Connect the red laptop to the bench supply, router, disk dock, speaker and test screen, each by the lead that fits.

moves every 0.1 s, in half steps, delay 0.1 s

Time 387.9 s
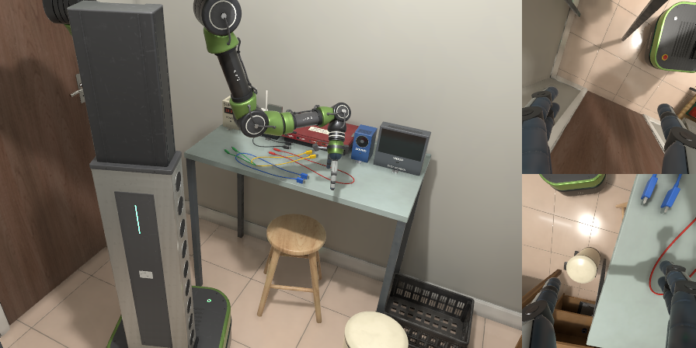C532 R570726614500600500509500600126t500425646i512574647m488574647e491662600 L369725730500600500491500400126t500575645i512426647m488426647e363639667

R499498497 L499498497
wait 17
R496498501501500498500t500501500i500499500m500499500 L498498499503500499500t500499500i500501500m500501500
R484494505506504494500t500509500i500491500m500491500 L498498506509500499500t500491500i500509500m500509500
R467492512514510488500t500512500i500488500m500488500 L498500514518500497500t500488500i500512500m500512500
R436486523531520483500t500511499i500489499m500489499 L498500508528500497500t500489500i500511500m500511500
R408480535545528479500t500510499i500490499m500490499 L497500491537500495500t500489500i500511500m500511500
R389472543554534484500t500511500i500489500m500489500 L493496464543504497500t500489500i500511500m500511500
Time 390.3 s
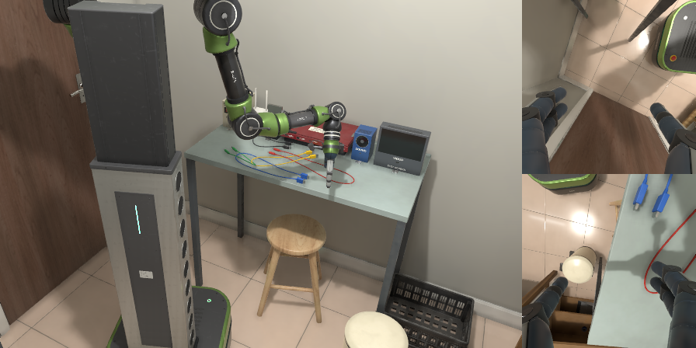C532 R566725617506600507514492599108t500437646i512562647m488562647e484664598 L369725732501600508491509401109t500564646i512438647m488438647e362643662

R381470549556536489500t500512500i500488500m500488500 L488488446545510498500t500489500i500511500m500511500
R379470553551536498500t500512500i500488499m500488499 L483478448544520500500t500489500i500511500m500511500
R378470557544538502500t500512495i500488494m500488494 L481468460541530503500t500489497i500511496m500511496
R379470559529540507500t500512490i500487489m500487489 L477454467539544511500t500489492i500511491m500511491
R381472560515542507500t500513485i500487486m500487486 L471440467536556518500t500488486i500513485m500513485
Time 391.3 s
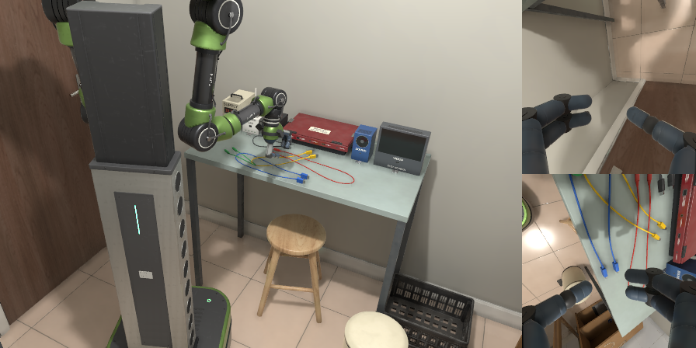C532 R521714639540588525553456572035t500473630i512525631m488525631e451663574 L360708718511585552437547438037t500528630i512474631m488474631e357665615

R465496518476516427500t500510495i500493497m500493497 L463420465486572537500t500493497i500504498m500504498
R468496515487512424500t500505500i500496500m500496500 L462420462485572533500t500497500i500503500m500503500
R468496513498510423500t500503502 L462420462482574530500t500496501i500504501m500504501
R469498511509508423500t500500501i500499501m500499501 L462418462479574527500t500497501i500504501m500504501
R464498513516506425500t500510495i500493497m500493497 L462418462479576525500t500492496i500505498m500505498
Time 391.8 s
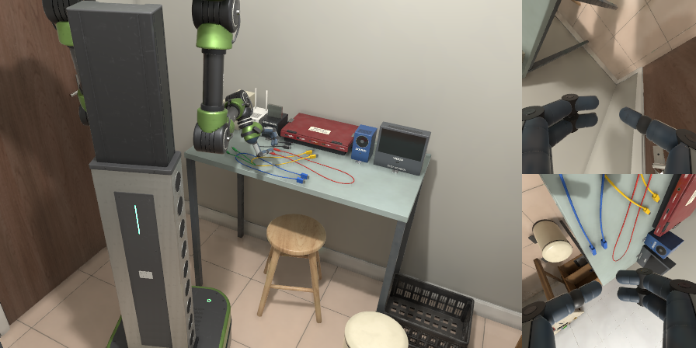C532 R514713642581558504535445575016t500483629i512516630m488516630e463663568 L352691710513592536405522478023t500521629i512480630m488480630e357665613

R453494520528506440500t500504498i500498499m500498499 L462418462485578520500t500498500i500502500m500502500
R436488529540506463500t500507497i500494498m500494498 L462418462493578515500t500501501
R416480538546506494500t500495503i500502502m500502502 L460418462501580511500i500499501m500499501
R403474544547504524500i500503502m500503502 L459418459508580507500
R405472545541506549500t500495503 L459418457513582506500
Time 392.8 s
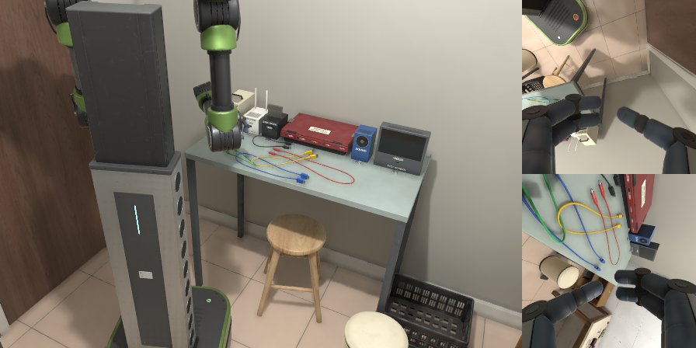C532 R484706657582556512549420535014t500484629i512515630m488515630e471665574 L336657695524595518437501578018t500518629i512483630m488483630e352665614

R396468554527516564500
R403468550519514571500
R408468550507516576500
R405468551498518575500
R399468557485524571500
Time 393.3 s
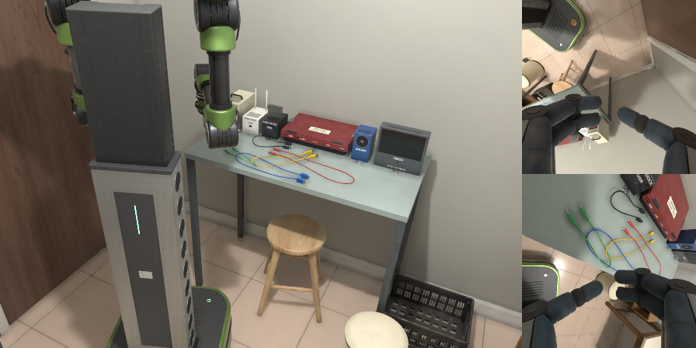C532 R463701668555582516581443515014t500484629i512515630m488515630e468666582 L335654694526595517445500584018t500518629i512483630m488483630e351665615

R395468562474528567500
R390468565464532558500
R388466566457534549500
R386466566452536537500
R388468564450536526500
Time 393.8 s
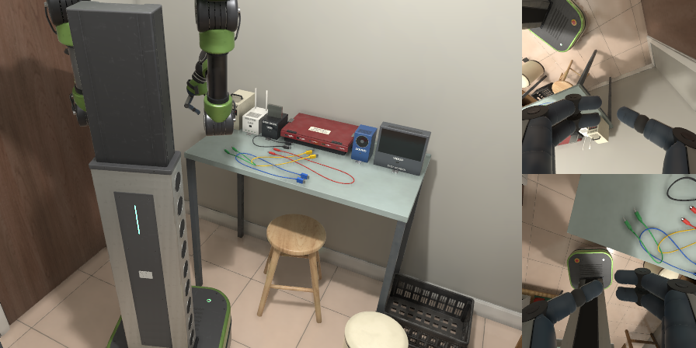C532 R437695681509599491600491499014t500484629i512515630m488515630e464665605 L335654694526595517445500584018t500518629i512483630m488483630e351665615

R400472555455534517500
R415476546463528511500
R446482529479520508500
R475490513491510503500
hold
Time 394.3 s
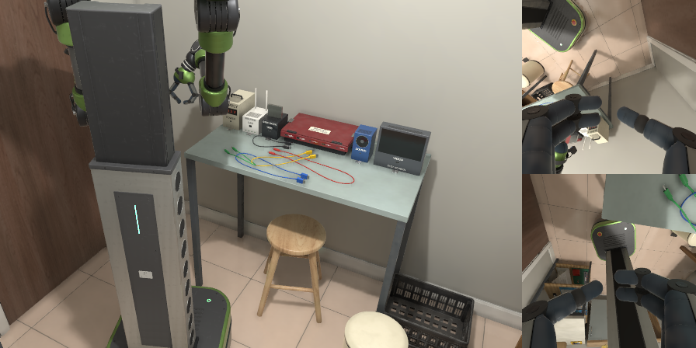C532 R418690691493592462598499479014t500484629i512515630m488515630e458658627 L335654694526595517445500584018t500518629i512483630m488483630e351665615

hold
R503498499
hold
hold
hold
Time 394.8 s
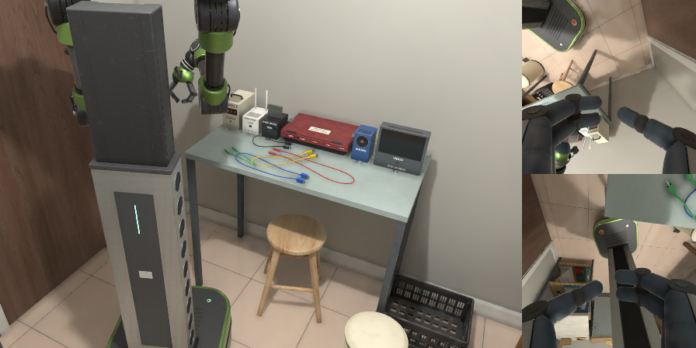C532 R416689692491591460597499477014t500484629i512515630m488515630e457658628 L335654693526595517445500584018t500518629i512483630m488483630e351665615

hold
L503496497
hold
hold
hold
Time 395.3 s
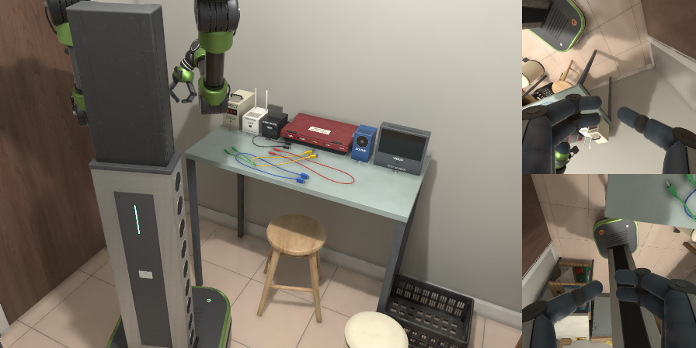C532 R416689692491591460597500477014t500484629i512515630m488515630e457658628 L335654693526595517445500584018t500518629i512483630m488483630e351665615

B500499499
B499492491
B498479476
B495465460
L519494494499500502500 B493453446
B492445437
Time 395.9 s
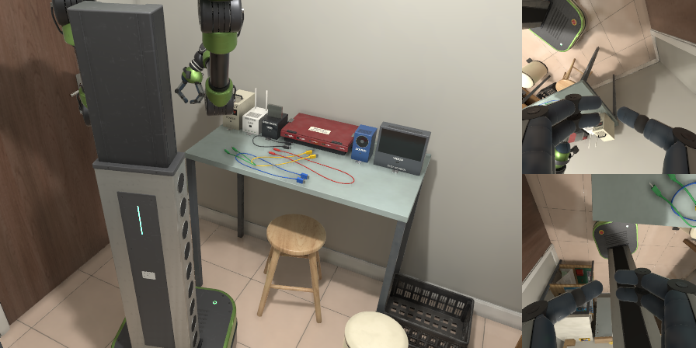C532 R429689690489591461596499470014t500484629i512515630m488515630e469658623 L348655697528595515451500587018t500518629i512483630m488483630e362665617

B491441433
B491443435
B492449442
B494460453
B496473467
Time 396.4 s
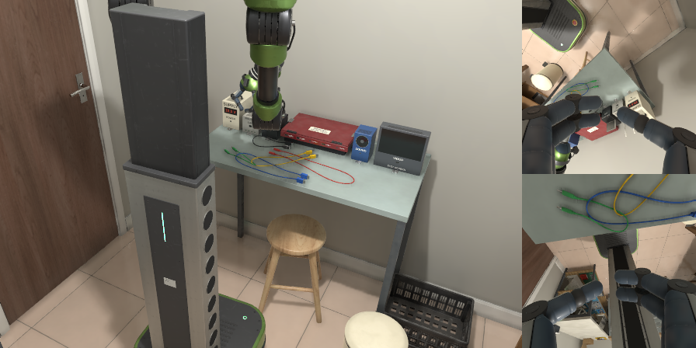C532 R488689672479591465586500449014t500484629i512515630m488515630e507658599 L411654697529595508473500596018t500518629i512483630m488483630e401665618

B498487484
hold
hold
hold
hold
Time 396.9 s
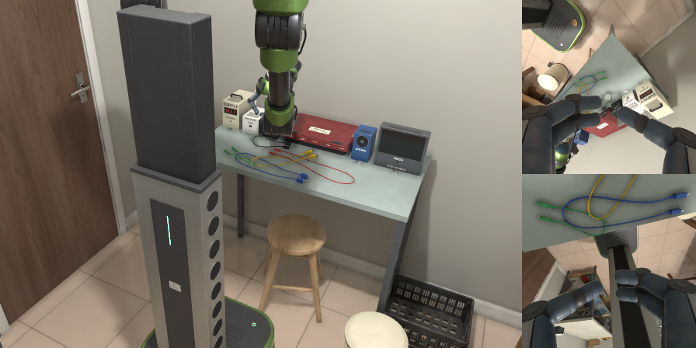C532 R499689666477591466583500444014t500484629i512515630m488515630e515658591 L423654696530595507478500598018t500518629i512483630m488483630e411665617

hold
hold
R501504496 L504502495
R498516499e501516504 L498516499e499516502
R497532501e501532503 L496532501e501532504
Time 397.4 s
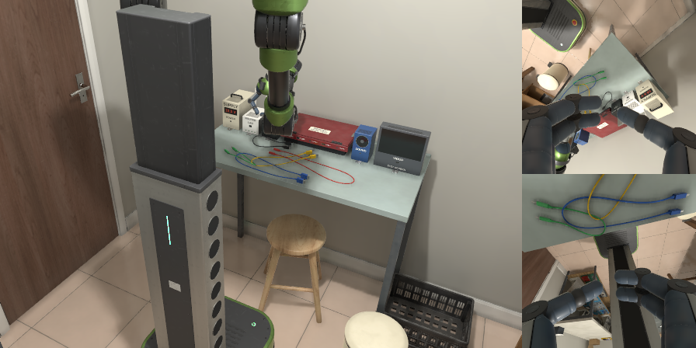C532 R499689666477591466583500444014t500484629i512515630m488515630e515658591 L424654695530595507479500598018t500518629i512483630m488483630e411665616

R498546499e501548503 L498548499e499548502
R501558498e500552500 L501558498e499554496
R501560496e500554500 L501560496e501554492
R501558496e500552500 L501556496e499554496
R501552496e499552502 L501552496e500552500
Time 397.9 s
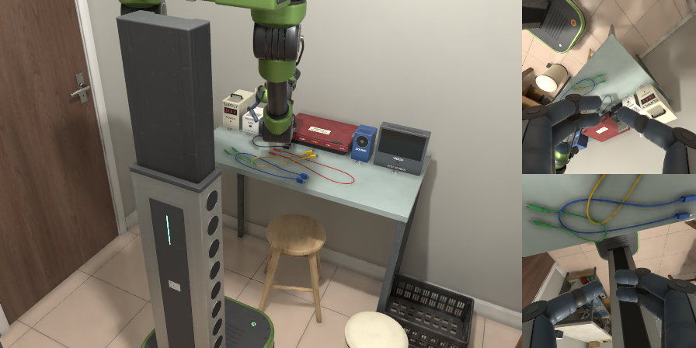C532 R499699666477591466583499444014t500484629i512515630m488515630e515667591 L424664696530595506478500598018t500518629i512483630m488483630e411674615

R501550498e501552503 L501550498e501552503
R501550498e501552503 L501550498e501552503
R501552498e499552502 L499552497e500552500
R501552498e499552502 L499552497e499552502
R499552496e500552500 L501552496e500552500
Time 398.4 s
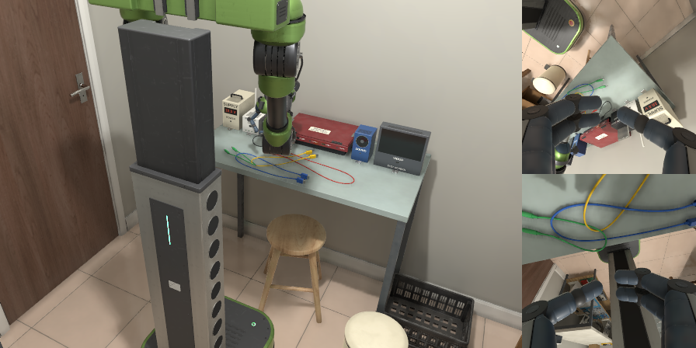C532 R499711666477591466583500444014t500484629i512515630m488515630e515678591 L424676696530595507478500598018t500518629i512483630m488483630e411685615

R499550496e499552502 L501548496e501552503
R499548497e499552502 L501548496e501552503
R501544498e501552504 L501544498e499552508
R501532498e501546504 L501534498e499546515
R501518498
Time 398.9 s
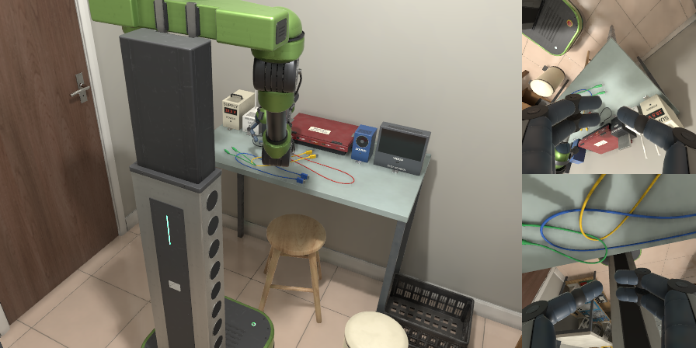C532 R499722666477591466583500444014t500484629i512515630m488515630e515689591 L424687696530595507478500598018t500518629i512483630m488483630e411696615

hold
hold
L499500496
hold
hold
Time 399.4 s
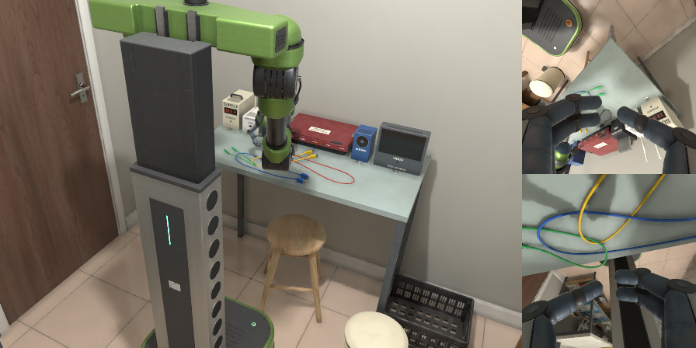C532 R499724666477591466583500444014t500484629i512515630m488515630e515693591 L424689696530595507478500598018t500518629i512483630m488483630e411700617

hold
R501528496
R503554497
R504572495500502500500
R504568495
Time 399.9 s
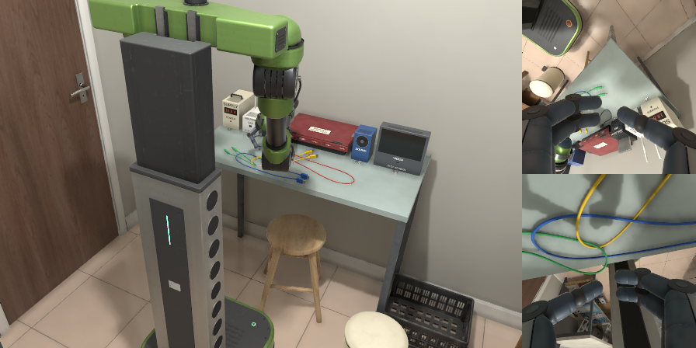C532 R499729666477591466583499444014t500484629i512515630m488515630e515693591 L424689696530595507478500598018t500518629i512483630m488483630e411700617

R502546494
R501522496502500501500
hold
hold
hold
hold
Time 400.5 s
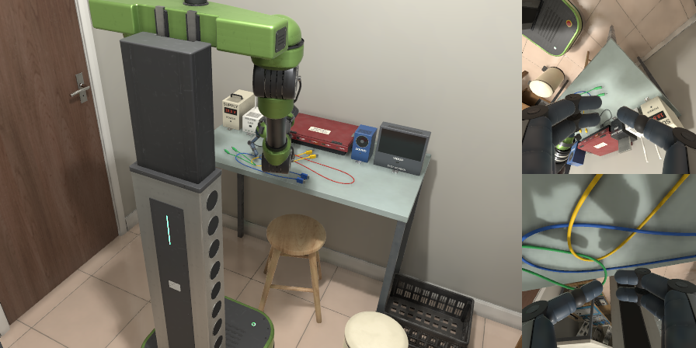C532 R499737665477591466582500443014t500484629i512515630m488515630e515694589 L424689696530595507478500598018t500518629i512483630m488483630e411700617

hold
R499498497
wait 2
R489516490
R478534482
R476546477
R482546479
R487540483
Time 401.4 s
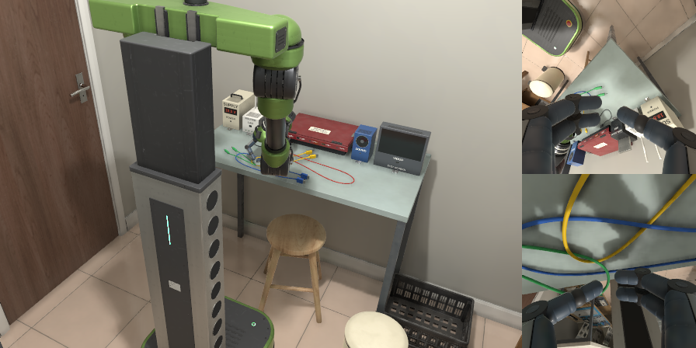C532 R497741664477591466582500443014t500484629i512515630m488515630e514695586 L424689696530595507478500598018t500518629i512483630m488483630e411700617

R490534486
R495522490
hold
hold
Rt500504500i500496500m500496500
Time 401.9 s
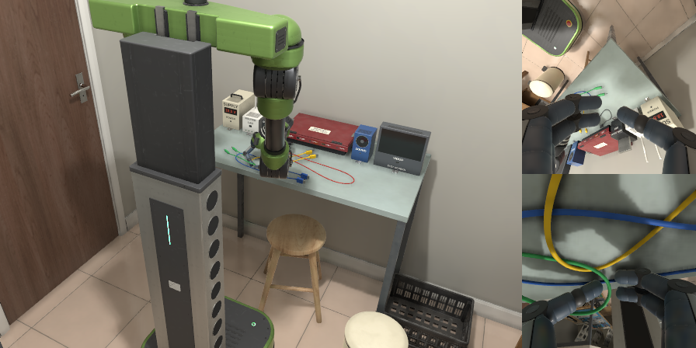C532 R495748661477591466582500443014t500484629i512515630m488515630e513696584 L424689696530595507478500598018t500518629i512483630m488483630e411700617

Rt500505500m500495500
Ri500496500m500495500
Rt500505500i500496501m500495500
Rt500505500i500496501m500495500
Rt500505500i500496501m500495500
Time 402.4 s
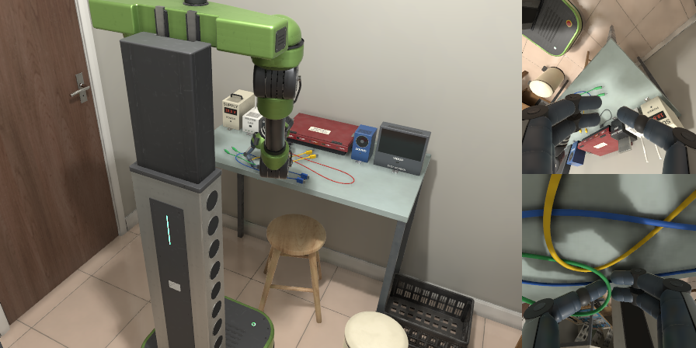C532 R495748661477591466582500443002t500490629i512510630m488509631e513696584 L424689696530595507478500598018t500518629i512483630m488483630e411700617

R504498495t500505500i500495500m500495500
R520494485t500505500i500495500m500495500
R539486471502502501500t500501500i500495500m500494500
R557478462505504497500t500502498i500499499m500498498
R565472456510506495500t500506496i500495497m500495496
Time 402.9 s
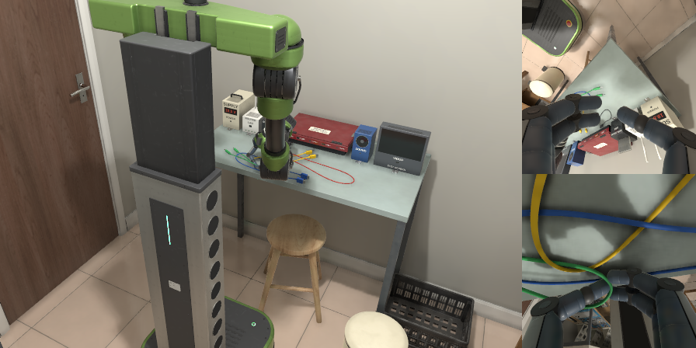C532 R499746659477592467582500443000t500492631i512506632m488504632e514696582 L424689696530595506478500598018t500518629i512483630m488483630e411700617

R569468455515508494500t500511494i500493496m500493495
R571466458515510492500t500512492i500492495m500491494
R569462462515512492500m500492495
R570458466516512490500
R567452469518510491500t500509494
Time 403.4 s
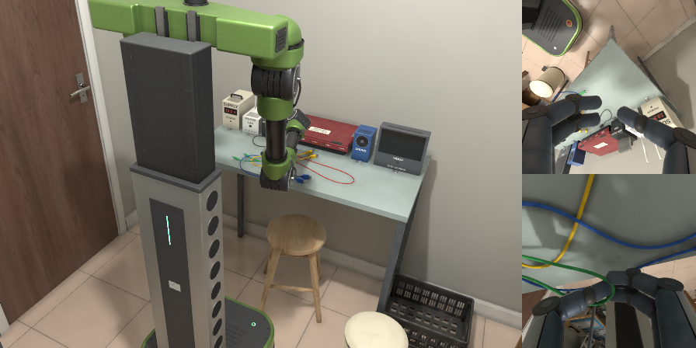C532 R512740651479595477578503438000t500496629i512505630m488503630e515699570 L424689696530595507478500598018t500518629i512483630m488483630e411700617

R564446473518510491500
R560442478516510490500
R556436483516512490500
R551432487516512490500
R547428490516512490500
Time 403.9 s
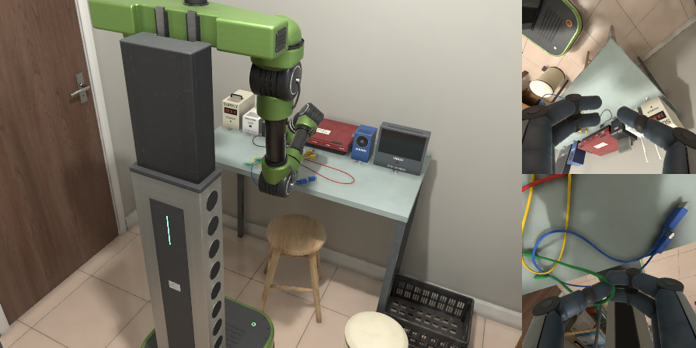C532 R527728646484599493573507432000t500496628i512505630m488503630e515700563 L424689696530595507478500598018t500518629i512483630m488483630e411700617

R544424493516510489500
R541424497514510488500
R537422497514510488500
R534420500514512488500
R531420502516512489500
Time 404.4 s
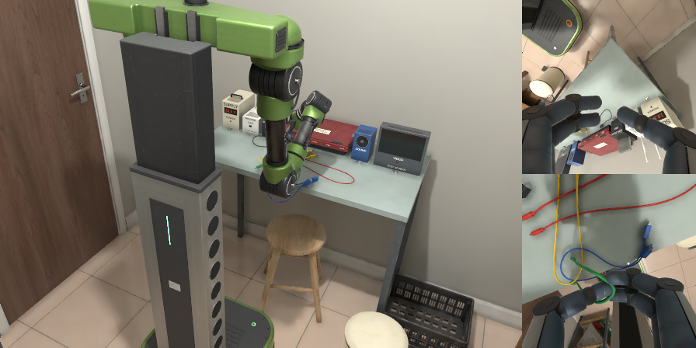C532 R536712646492600506568509427000t500496628i512505630m488503630e516700564 L424689696530595507478500598018t500518629i512483630m488483630e411700617

R530420504516512489500
R526424504514510490500
R522430505511508491500
R513452504508506494500
hold
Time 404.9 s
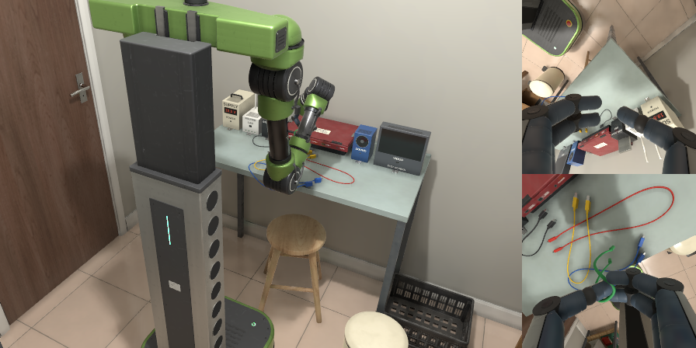C532 R542697647500599516563512423000t500496628i512505630m488503630e519699568 L424689696530595507478500598018t500518629i512483630m488483630e411700617

hold
hold
hold
hold
hold
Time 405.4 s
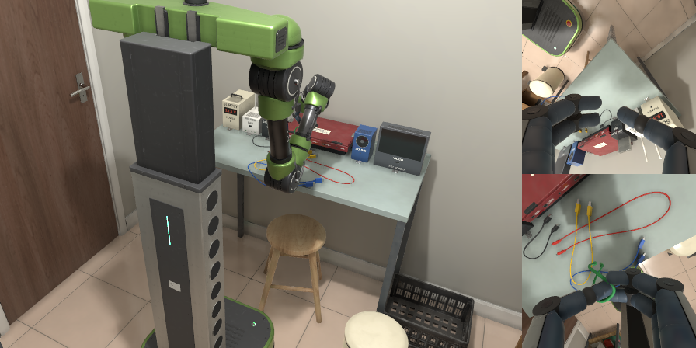C532 R543694648502598517562513422000t500496628i512505630m488503630e520699569 L424689696530595507478500598018t500518629i512483630m488483630e411700617

hold
hold
hold
hold
hold
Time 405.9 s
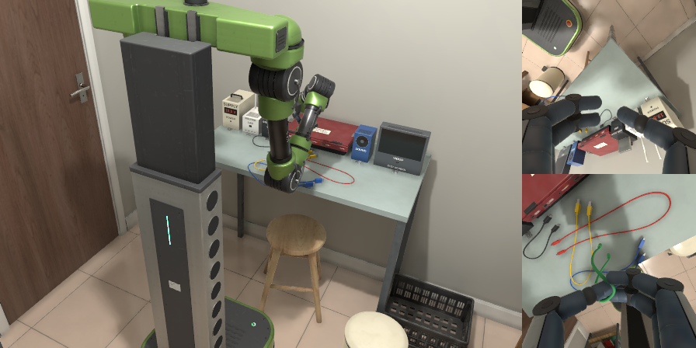C532 R543694648501598517562513422000t500496628i512505630m488503630e520699569 L424689696530595507478500598018t500518629i512483630m488483630e411700617

hold
hold
hold
hold
hold
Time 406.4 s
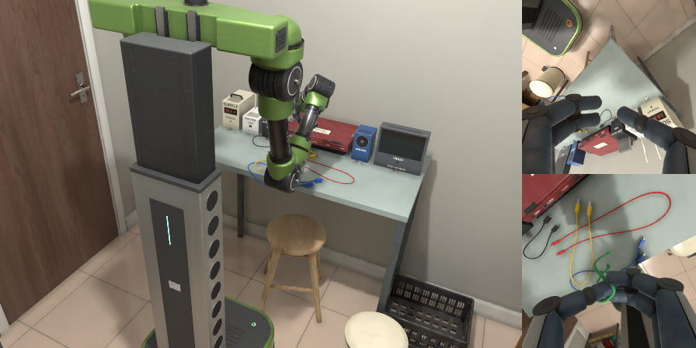C532 R543694648501598517562513422000t500496628i512505630m488503630e520699569 L424689696530595507478500598018t500518629i512483630m488483630e411700617

hold
hold
hold
hold
hold
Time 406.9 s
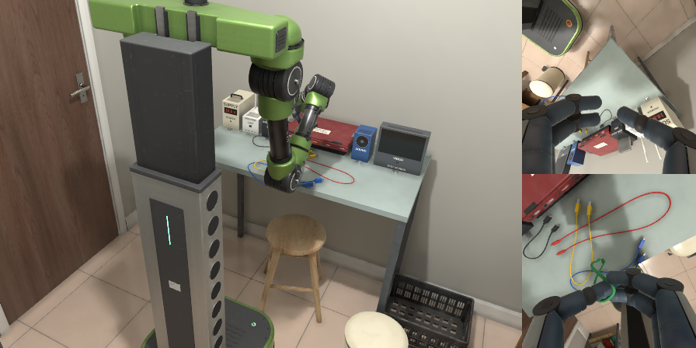C532 R543694648501598517562513422000t500496628i512505630m488503630e520699569 L424689696530595507478500598018t500518629i512483630m488483630e411700617

hold
hold
hold
R524494504498502499500
R553490511498504499500
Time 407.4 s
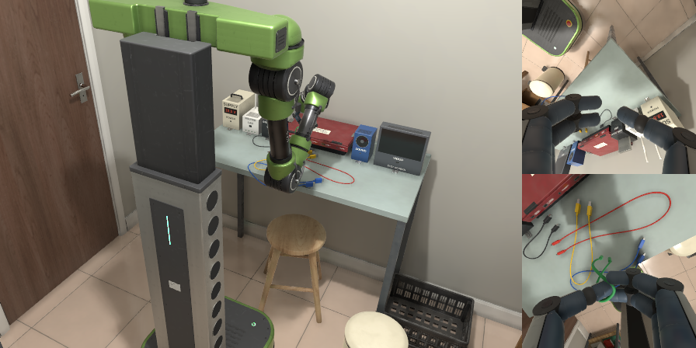C532 R543694648501598517562513422000t500496628i512505630m488503630e520699569 L424689696530595507478500598018t500518629i512483630m488483630e411700617

R584486519497506501500
R602486523496508501500
R615486523496508501500
R617488522496508501500
R619490516496508501500
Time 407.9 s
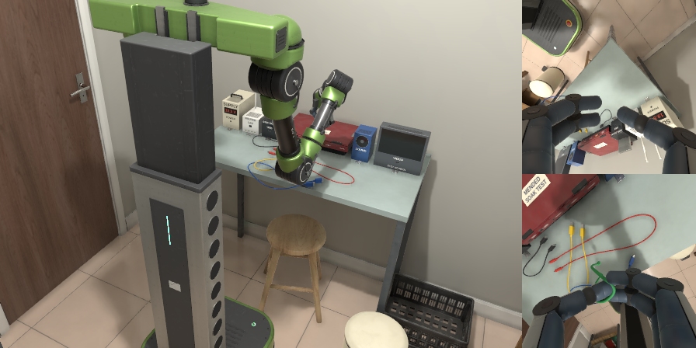C532 R562692652501599514558511419000t500496628i512505630m488503630e529696578 L424689696530595507478500598018t500518629i512483630m488483630e411700617

R619494510496508501500
R621498504496508501500
R620502501496510501500
R621506498496510501500
R620508495496510501500
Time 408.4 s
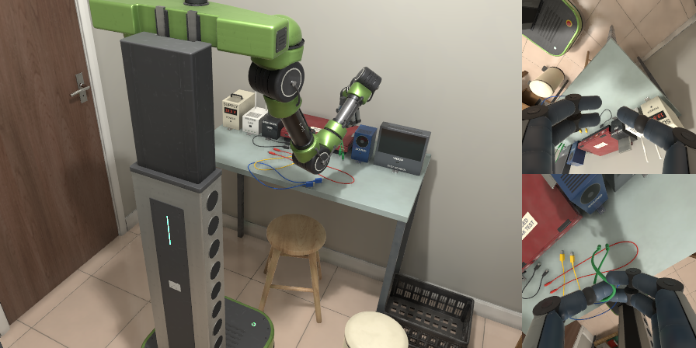C532 R588691654501599510553509415000t500497628i512505630m488503630e544689585 L424689696530595507478500598018t500518629i512483630m488483630e411700617

R618512488496508501500
R612518478496508501500
R598532458496508501500t500508495
R581544438496508501500
R560556421496508501500
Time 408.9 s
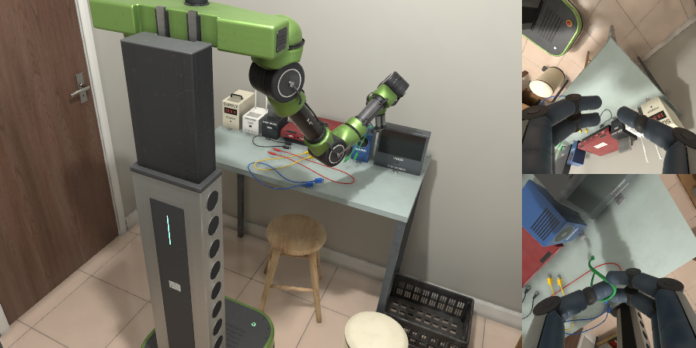C532 R612696650499600507547506412000t500497628i512505630m488503630e557681587 L424689696530595507478500598018t500518629i512483630m488483630e411700617

R545564409496510501500
R533568406496510501500
R530572409496510501500
R527576412496508501500
R526580414495508503500
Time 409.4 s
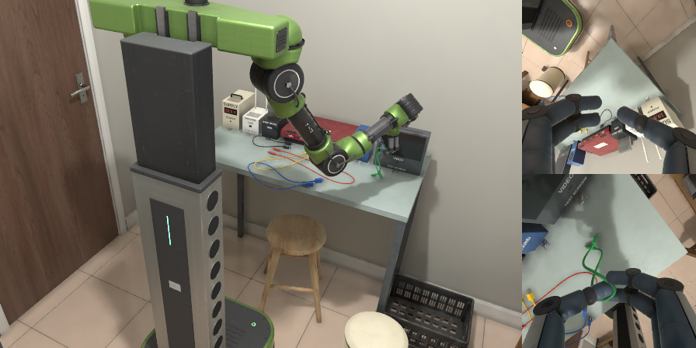C532 R621709633499600504542504409000t500497628i512505630m488503630e557685577 L424689695530595507478500598018t500518629i512483630m488483630e411700617

R526582416495508503500
R524588420495508503500
R521592429496508501500
R518600439496508501500
R514602450495508503500
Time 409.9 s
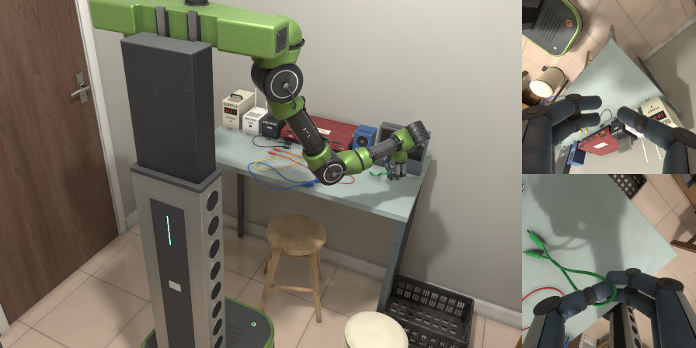C532 R627729615496600501535502407000t500497628i512505630m488502630e555688569 L424689695530595507478500598018t500518629i512483630m488483630e411700617

R512600456495508503500
R509582467
R506560475t500507495
R502532486t500502497i500498498m500499498
R500514494t500492500i500506500m500508500
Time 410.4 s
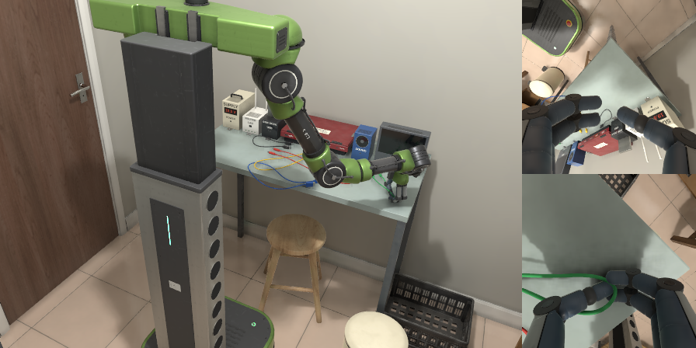C532 R629748607495600498532500405000t500497628i512505630m488502630e555689566 L424689696530595507478500598018t500518629i512483630m488483630e411700617

Rt500485502i500512501m500514501
Rt500484502i500513501m500514501
hold
Ri500504500
Rt500497501i500501500
